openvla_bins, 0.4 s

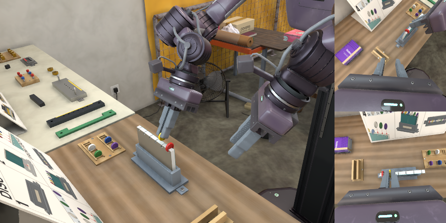R -9 50 693, -34 92 17, -62 -36 70, 4. L 133 64 547, -45 69 57, 26 -51 82, 30. Base. Camera 1402, -7 -86 -51

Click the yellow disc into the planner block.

129 137 134 128 128 128 0 128 128 128 128 128 128 69 128 128 128
